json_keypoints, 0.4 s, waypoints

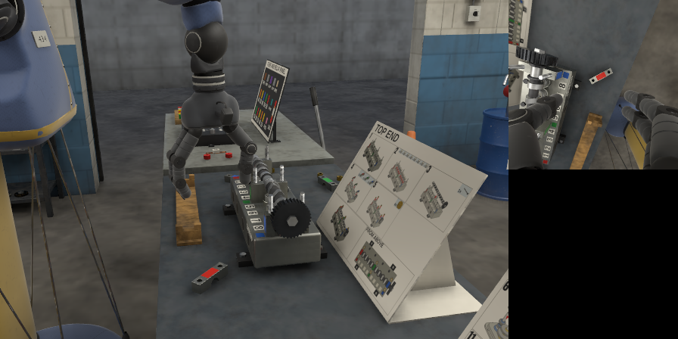R 574 -485 211, 1 1 -100, -95 -30 -1, 106, tips 0 -65 177, 15 63 178, -15 63 178. Base. Camera 561 -1335 513, 10 94 -31, 99 -11 -2
{"arm": {"points": [573.3, -485.4, 331.0, 634.4, -466.0, 211.7, 514.6, -503.5, 210.3], "thumb": [0.0, -64.7, 176.7], "index": [15.2, 63.3, 178.0], "middle": [-15.2, 63.3, 177.9]}, "base": [0.0, 0.0, 0.000]}

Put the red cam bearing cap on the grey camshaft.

{"arm": {"points": [553.1, -503.2, 279.4, 597.4, -456.6, 160.0, 510.7, -548.2, 158.7], "thumb": [0.0, -64.5, 176.4], "index": [15.2, 63.3, 177.9], "middle": [-15.2, 63.2, 177.8]}}
